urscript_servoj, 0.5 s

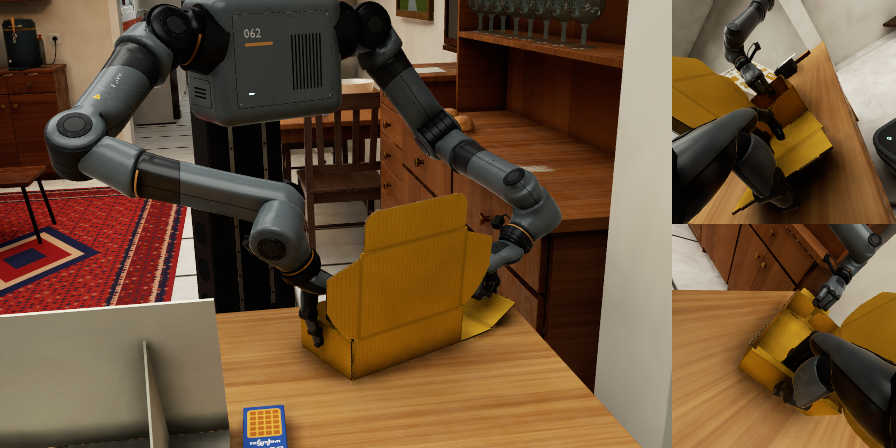R joints 32 55 -58 104 81 -53 -50, 466 -139 43, 1 -8 -100, -1 100 -8, 3, tips 17 37 123, 24 56 124, 6 56 123, -14 43 56. L joints 10 34 -18 86 88 -75 -83, 472 178 17, 0 -27 -96, -1 96 -27, 29, tips 17 -15 108, 27 -78 109, 6 -44 75, -13 -41 66. Torso joints 763. Base. Camera 1414 -721 589, -80 52 -30, 55 84 -3
servoj([0.5498, 0.9554, -1.0122, 1.8172, 1.4116, -0.9251, -0.8658]) # right
rq_move(246) # right
set_thumb([0.017, 0.037, 0.123]) # right
set_index([0.024, 0.056, 0.124]) # right
set_middle([0.006, 0.056, 0.123]) # right
set_ring([-0.014, 0.043, 0.056]) # right
servoj([0.1775, 0.5854, -0.3208, 1.5086, 1.5273, -1.3029, -1.4437]) # left
rq_move(177) # left
set_thumb([0.017, -0.015, 0.108]) # left
set_index([0.027, -0.078, 0.109]) # left
set_middle([0.006, -0.044, 0.075]) # left
set_ring([-0.013, -0.041, 0.066]) # left
set_torso([0.763])
set_base([0.000, 0.000, 0.0000])

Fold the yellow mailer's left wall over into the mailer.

servoj([0.5499, 0.9458, -1.0196, 1.8022, 1.4095, -0.9253, -0.8707]) # right
rq_move(255) # right
set_thumb([0.023, 0.071, 0.104]) # right
set_index([0.023, 0.042, 0.118]) # right
set_middle([0.006, 0.049, 0.120]) # right
servoj([0.1532, 0.5469, -0.2171, 1.6122, 1.7098, -1.3621, -1.3974]) # left
rq_move(176) # left
set_thumb([0.017, -0.015, 0.107]) # left
set_ring([-0.013, -0.041, 0.067]) # left
set_base([0.000, 0.000, -0.0001])
